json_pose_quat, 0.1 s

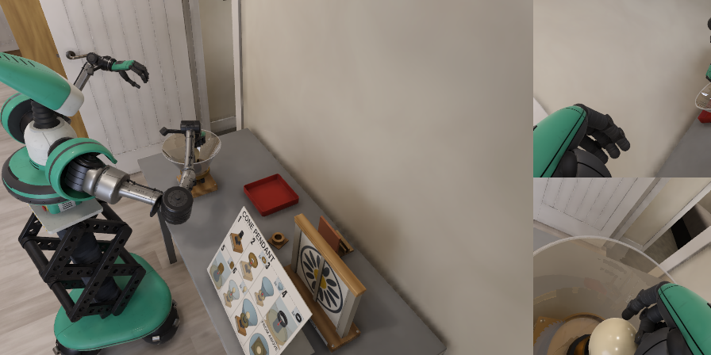R 478 -139 185, 0 0 -100, 62 78 0, 47, tips 15 4 124, 15 89 125, 6 44 73, -10 40 64, -21 39 57. L 507 263 338, 37 -52 -77, -45 63 -63, 35, tips 15 -22 124, 21 -72 125, 4 -72 125, -12 -72 121, -28 -75 109. Base. Camera -185 -1209 1141, 54 52 -66, 71 -71 2
{"right": {"position": [0.478, -0.139, 0.185], "rotation": [0.001, -0.328, -0.945, 0.001], "gripper": 0.047, "thumb": [0.015, 0.004, 0.124], "index": [0.015, 0.089, 0.125], "middle": [0.006, 0.044, 0.073], "ring": [-0.010, 0.040, 0.064], "little": [-0.021, 0.039, 0.057]}, "left": {"position": [0.507, 0.263, 0.338], "rotation": [0.103, -0.287, 0.897, -0.320], "gripper": 0.035, "thumb": [0.015, -0.022, 0.124], "index": [0.021, -0.072, 0.125], "middle": [0.004, -0.072, 0.125], "ring": [-0.012, -0.072, 0.121], "little": [-0.028, -0.075, 0.109]}, "base": [0.000, 0.000, 0.000]}

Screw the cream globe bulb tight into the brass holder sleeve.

{"right": {"position": [0.477, -0.138, 0.185], "rotation": [0.003, -0.115, -0.993, -0.003], "middle": [0.006, 0.044, 0.074], "ring": [-0.010, 0.040, 0.066], "little": [-0.021, 0.039, 0.059]}, "left": {"position": [0.508, 0.263, 0.338], "thumb": [0.015, -0.021, 0.124]}}
